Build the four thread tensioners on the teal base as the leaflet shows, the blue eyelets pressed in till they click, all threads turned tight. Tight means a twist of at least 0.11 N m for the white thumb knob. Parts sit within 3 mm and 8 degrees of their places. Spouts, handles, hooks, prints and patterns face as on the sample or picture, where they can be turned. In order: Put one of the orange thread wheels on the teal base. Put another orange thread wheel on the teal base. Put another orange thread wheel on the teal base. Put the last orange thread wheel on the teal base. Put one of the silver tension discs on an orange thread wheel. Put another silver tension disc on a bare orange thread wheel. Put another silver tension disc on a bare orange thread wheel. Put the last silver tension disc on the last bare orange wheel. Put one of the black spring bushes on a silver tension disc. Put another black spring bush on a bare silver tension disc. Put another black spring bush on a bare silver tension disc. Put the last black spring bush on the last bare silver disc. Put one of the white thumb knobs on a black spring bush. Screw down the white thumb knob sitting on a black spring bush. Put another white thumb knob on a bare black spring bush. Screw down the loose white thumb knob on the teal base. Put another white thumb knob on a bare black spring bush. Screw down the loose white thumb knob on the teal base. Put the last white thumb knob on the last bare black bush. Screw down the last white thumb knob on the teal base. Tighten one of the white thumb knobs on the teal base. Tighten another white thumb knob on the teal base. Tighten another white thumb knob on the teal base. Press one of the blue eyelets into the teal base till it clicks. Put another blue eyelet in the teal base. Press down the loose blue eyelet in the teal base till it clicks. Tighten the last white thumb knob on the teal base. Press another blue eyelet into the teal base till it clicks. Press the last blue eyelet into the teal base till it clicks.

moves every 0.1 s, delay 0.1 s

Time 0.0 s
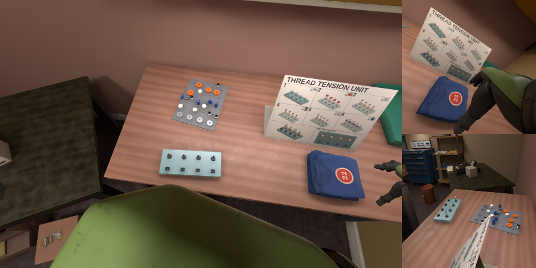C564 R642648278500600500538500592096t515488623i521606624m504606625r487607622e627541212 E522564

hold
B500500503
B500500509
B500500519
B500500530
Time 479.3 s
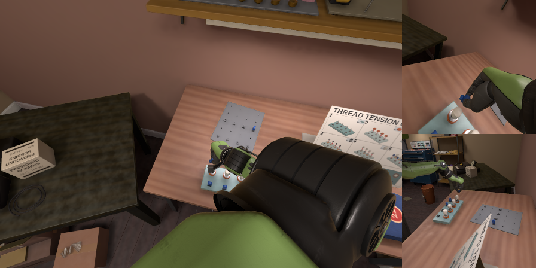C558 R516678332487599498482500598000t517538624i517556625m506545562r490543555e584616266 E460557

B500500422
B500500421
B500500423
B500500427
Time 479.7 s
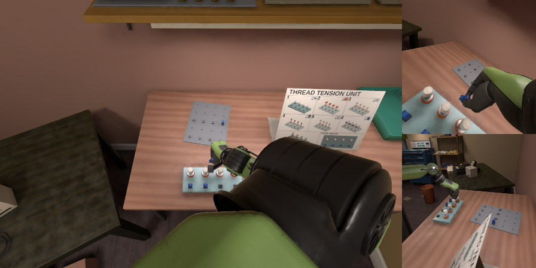C558 R516678332487599498482500598000t517538624i517556625m506545562r490543555e585616264 E460557

R500500500 B500500431
B500500438
B500500446
B500500456
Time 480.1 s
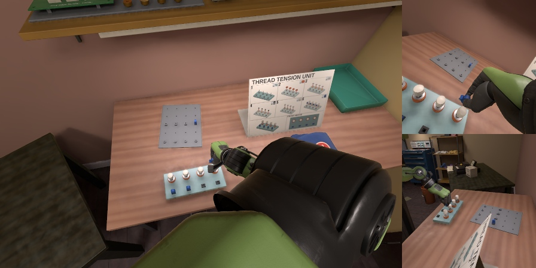C558 R516678332487599498482500598000t517538624i517556625m506545562r490543555e584616266 E460557

B500500465
B500500476
R499499500 B500500487
R498499500
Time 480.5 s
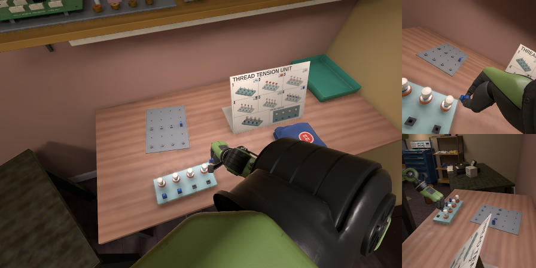C558 R516678332487599498482500598000t517538624i517556625m506545562r490543555e585616264 E460557

hold
hold
hold
hold
R498499496500499502500
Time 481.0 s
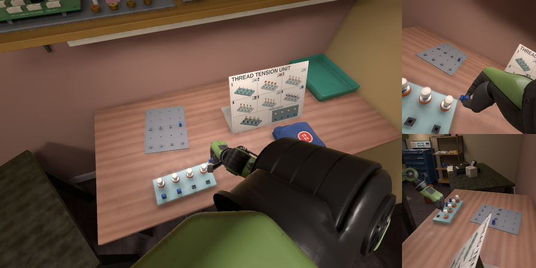C558 R515678332487599498482500598000t517538624i517556625m506545562r490543555e585617264 E460557

R494499490500498504500
R489505481500497507500
R485513474500496510500
R483518469500497511500
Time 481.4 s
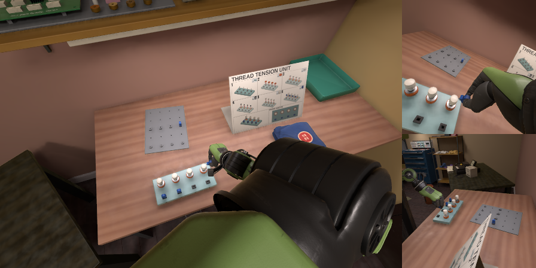C558 R511680326479598497479498598000t517538624i517556625m506545562r490543555e583617256 E460557

R483520469500499511500
R486521475500500509500
R490521482500501507500
R495517489
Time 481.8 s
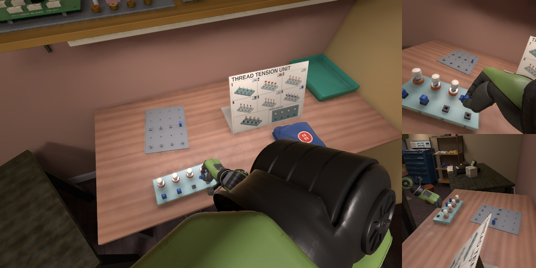C558 R504688315465594497478495597000t517538624i517556625m506545562r490543555e576620244 E460557

R498512495
hold
hold
hold
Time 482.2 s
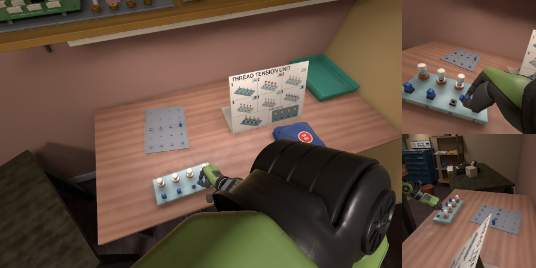C558 R503693313463593497478494597000t517538624i517556625m506545562r490543555e574621242 E460557

hold
R501509500
R501516500500501501500
R500515500
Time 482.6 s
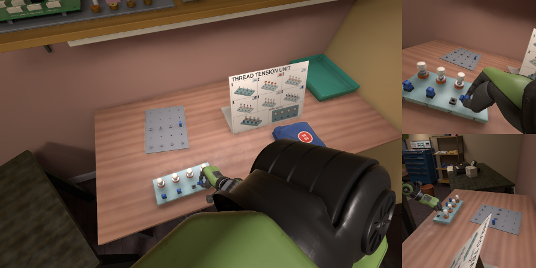C558 R503696313463593497479494598000t517538624i517556625m506545562r490543555e573621242 E460557

R499509500
R497503500
R495499499
R494496498
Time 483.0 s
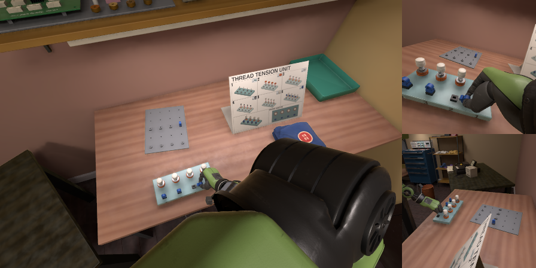C558 R502698312462593497479494598000t516538624i517556625m506545562r490543555e571623242 E460557

R493495497500499500500t503515495i502484493
R491495497
R490496496
R489497496500499500500
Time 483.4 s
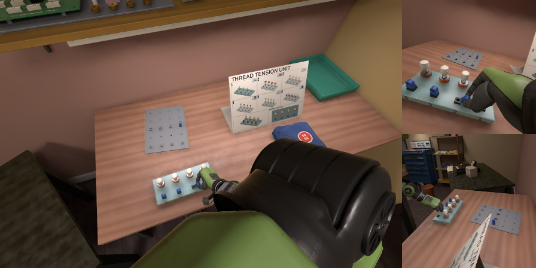C558 R499696311463593497478494597000t516538624i518555625m506545562r490543555e569623240 E460557

R490498497
R496498499
R502496500
R501493500t505516494
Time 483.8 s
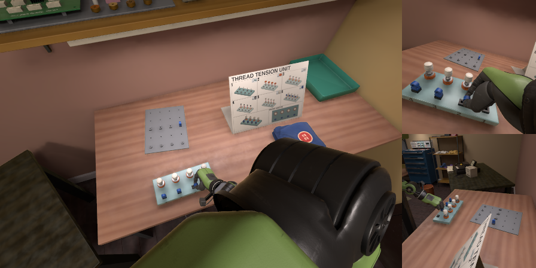C558 R498696311463593497478494597000t516538624i518555625m506545562r490543555e567624239 E460557

R497492499t505513495i500487495
R494493497t504511496i500490496
R492494497
R495497498t502511496
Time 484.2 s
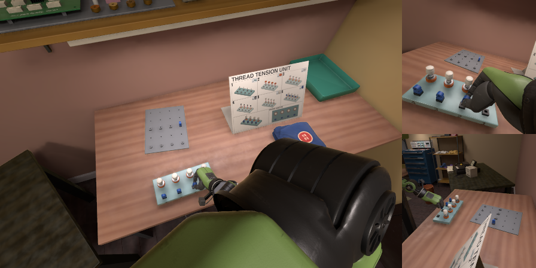C558 R496692310463593497478494597000t518537624i516555625m506545562r490543555e568623238 E460557

Rt501512496
hold
hold
R499504499i502489496
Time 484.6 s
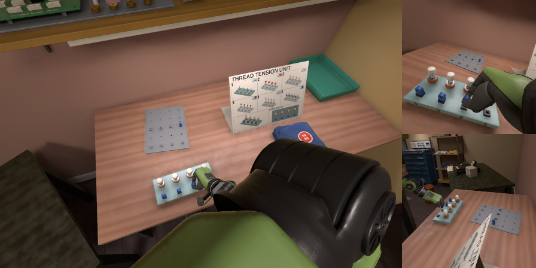C558 R496692310463593497477494597000t517537624i516555625m506545562r490543555e567623238 E460557

R499507499t502513496i502488496
R499507500
R499505501t501513495
R500505501
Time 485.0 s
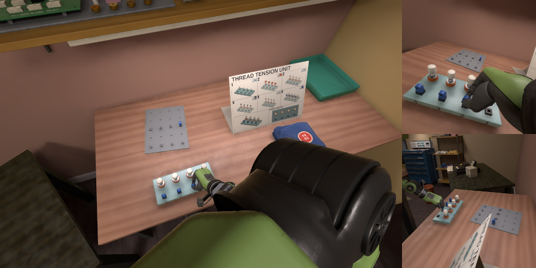C558 R495695310463593497477494597000t517538624i517556625m506545562r490543555e566624238 E460557

R500504500
Rt501513495i502486494
Rt501515495i502484494
hold
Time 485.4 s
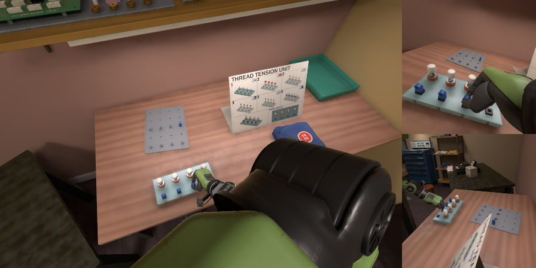C558 R495695310462593497477494597000t517538624i516555625m506545562r490543555e565624238 E460557

Ri503485494
hold
R501500499
R501497499
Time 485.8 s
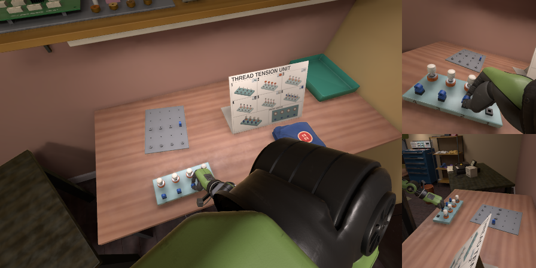C558 R495695310463593497477494597000t517537624i518555625m506545562r490543555e565624238 E460557

R500493500
R500491500
hold
R500498500
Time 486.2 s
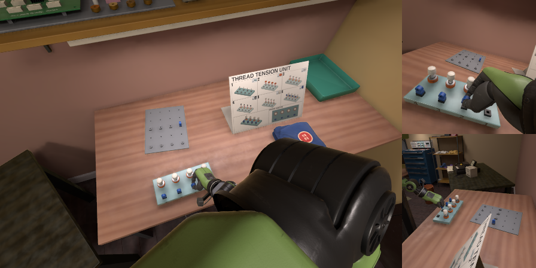C558 R495692310463593497477494597000t517537624i518555625m506545562r490543555e566624238 E460557

hold
hold
R501504501
R503507501
R503507501
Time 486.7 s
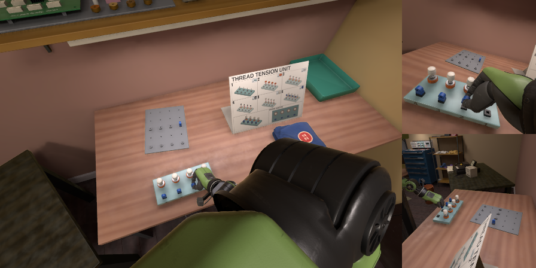C558 R496693310463593497477494597000t517537624i518555625m506545562r490543555e567624238 E460557

R501505501
R500504501
R499503500
R499502500
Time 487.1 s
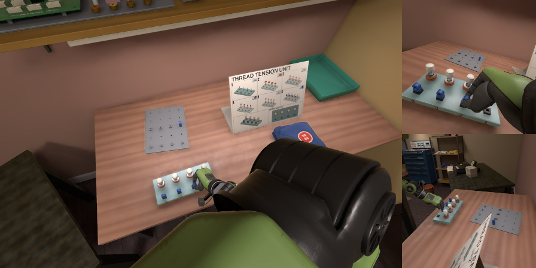C558 R496695311463593497478494597000t517537624i518555625m506545562r490543555e566624239 E460557

R500501500
hold
hold
R500501499499502503500t502520492i502483492
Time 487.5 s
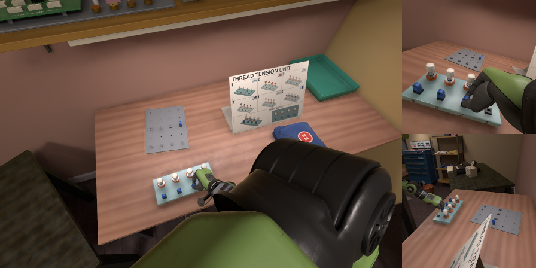C558 R496696311463593497478494597000t517537624i518555625m506545562r490543555e566624239 E460557

R499502499498504505500t503524490i503479490
R499503499499503504500i502478489
R499505499
R500507499
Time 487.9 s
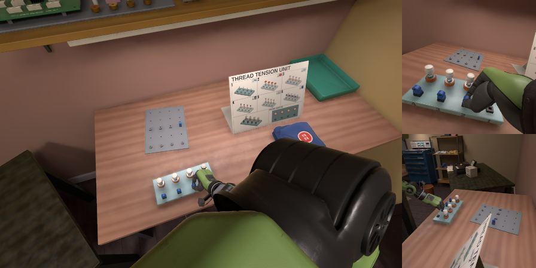C558 R495696310458591498482494598000t516538624i517554625m506545562r490543555e566624238 E460557

R500510500
R500513500
R500514499t501524489
R500515499
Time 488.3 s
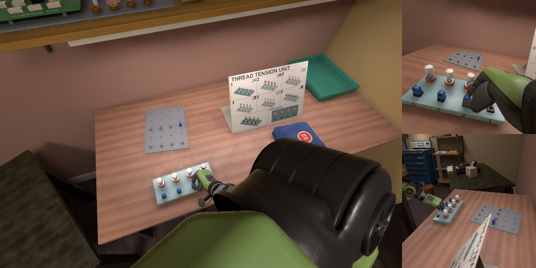C558 R495697311457590499482493598000t517538624i517554625m506545562r490543555e565624239 E460557

R500516500498501499500
hold
R500515499498500498500t500518493i502484493m500500501r500500501
R500510499t499513496i501490496m500500502r500500502
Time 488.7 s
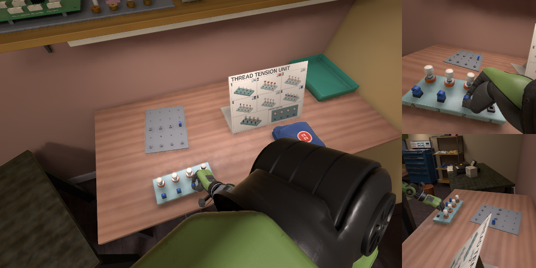C558 R495697312456590499483492598000t518537624i517554624m506545562r490543555e565625240 E460557

R500505499t499511497i501491497m500499503r500499503
R501500500t499512496i502489496m500499503
R501497500t500514495i502487495
R500497499t500515495i502487495
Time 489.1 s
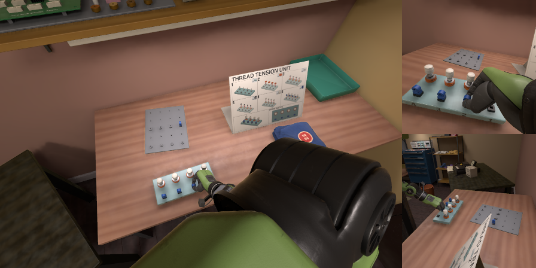C558 R495697310457590498482494598000t517537624i517555625m506544566r490542558e566624238 E460557

R500497500t501515495i502486494
Rt501516495i502485494
Rt502517494i503484493
Rt502518493i503483493m500501499
Rt502519492i503481492r500500499
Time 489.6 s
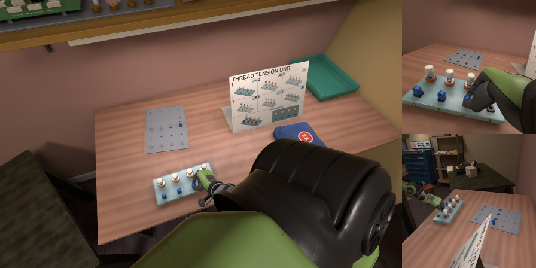C558 R496696310458591497482495598000t516538624i517556625m506544566r490542558e566624238 E460557

Rt501515494i502485494m500500499
Rt500505498i501495498m500499500r500501500
Rt501499500i501501500m500499501r500500501
Rt500498500i500502500
Rt500497500i500503500
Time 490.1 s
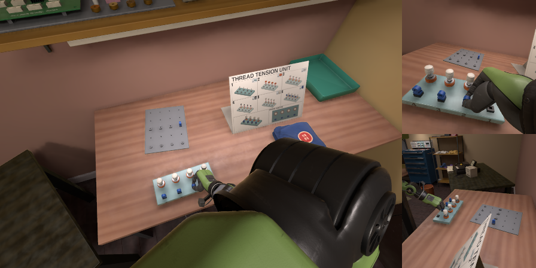C558 R495696310458590497482495598000t516536624i517557625m507544566r490542558e566624238 E460557

Rt500497500i500504500
Rt500491500i499509500m500500502r500499503
Rm500501504r500499505
Rt499495500m500500504r500499505
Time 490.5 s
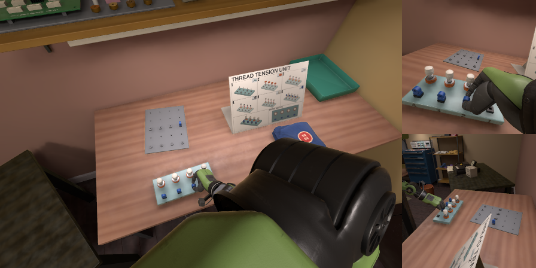C558 R495696310457590498482494598009t516529624i516564625m507544567r490541560e566624238 E460557

Ri499502500m500501504r500499504
Rm500500502
Rm500500502
R500499500m500500502r500500501
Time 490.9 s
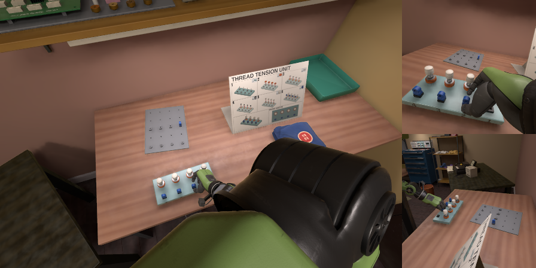C558 R495696310457590497482494598014t515526624i515568625m507544572r490540565e566624238 E460557

R500493500
R502486501500499499500m500500502
R514481508501497494500
R527478516502494489500
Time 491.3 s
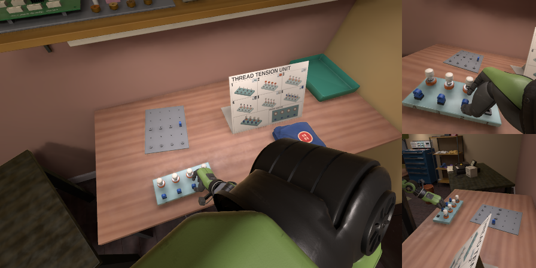C558 R498691312461592497480495598014t515526624i515568625m507544574r490540566e571622240 E460557

R536483522502493486500
R540490525503493484500
R541493525503492483500
R540492525504492483500
